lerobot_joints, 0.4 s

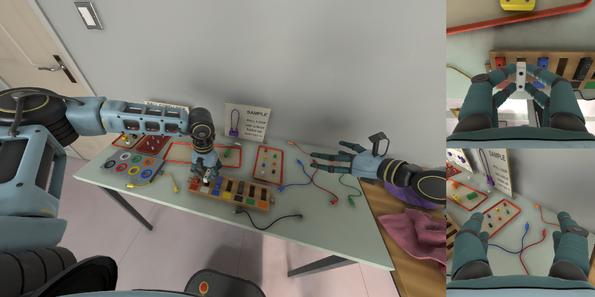R joints 3 66 0 120 82 -44 77, 533 -250 153, 70 54 -47, 61 -79 0, 112, tips 19 -66 131, 19 66 131, -19 66 131, -19 -66 131. L joints 107 43 -112 113 -82 76 -27, 427 146 63, 0 0 -100, -5 -100 0, 11, tips 19 14 130, 19 -13 130, -19 -14 131, -19 13 131. Torso joints 591. Base. Camera 131 18 514, 69 16 -71, 22 -97 0
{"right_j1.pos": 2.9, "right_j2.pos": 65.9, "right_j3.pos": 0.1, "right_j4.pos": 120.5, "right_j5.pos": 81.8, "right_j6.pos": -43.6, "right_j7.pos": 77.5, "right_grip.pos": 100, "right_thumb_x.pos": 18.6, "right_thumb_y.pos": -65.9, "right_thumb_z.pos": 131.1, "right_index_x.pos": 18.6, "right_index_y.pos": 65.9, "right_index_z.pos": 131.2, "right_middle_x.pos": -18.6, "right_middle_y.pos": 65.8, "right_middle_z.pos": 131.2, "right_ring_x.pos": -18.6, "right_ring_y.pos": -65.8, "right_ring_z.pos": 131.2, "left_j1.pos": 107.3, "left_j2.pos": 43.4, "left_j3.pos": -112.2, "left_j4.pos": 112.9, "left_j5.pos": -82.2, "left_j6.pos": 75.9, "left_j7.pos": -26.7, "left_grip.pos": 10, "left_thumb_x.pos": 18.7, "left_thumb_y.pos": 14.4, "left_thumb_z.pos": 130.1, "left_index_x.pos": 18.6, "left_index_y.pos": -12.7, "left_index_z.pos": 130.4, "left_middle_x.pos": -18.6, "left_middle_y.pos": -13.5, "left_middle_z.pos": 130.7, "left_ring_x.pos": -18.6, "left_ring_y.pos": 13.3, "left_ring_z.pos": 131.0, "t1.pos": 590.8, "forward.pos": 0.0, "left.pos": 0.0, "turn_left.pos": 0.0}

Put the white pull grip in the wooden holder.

{"right_j1.pos": 2.9, "right_j2.pos": 65.8, "right_j3.pos": 0.1, "right_j4.pos": 120.5, "right_j5.pos": 81.9, "right_j6.pos": -43.6, "right_j7.pos": 77.4, "right_grip.pos": 100, "right_thumb_x.pos": 18.6, "right_thumb_y.pos": -65.8, "right_thumb_z.pos": 131.2, "right_index_x.pos": 18.6, "right_index_y.pos": 65.7, "right_index_z.pos": 131.2, "right_middle_x.pos": -18.6, "right_middle_y.pos": 65.7, "right_middle_z.pos": 131.2, "right_ring_x.pos": -18.6, "right_ring_y.pos": -65.7, "right_ring_z.pos": 131.2, "left_j1.pos": 106.5, "left_j2.pos": 43.0, "left_j3.pos": -112.5, "left_j4.pos": 112.8, "left_j5.pos": -82.9, "left_j6.pos": 75.0, "left_j7.pos": -26.0, "left_grip.pos": 0, "left_thumb_x.pos": 18.7, "left_thumb_y.pos": 6.2, "left_thumb_z.pos": 126.9, "left_index_x.pos": 18.6, "left_index_y.pos": 1.1, "left_index_z.pos": 124.6, "left_middle_x.pos": -18.6, "left_middle_y.pos": 1.8, "left_middle_z.pos": 123.7, "left_ring_x.pos": -18.6, "left_ring_y.pos": -2.7, "left_ring_z.pos": 124.3, "t1.pos": 590.8, "forward.pos": 0.0, "left.pos": 0.0, "turn_left.pos": 0.0}
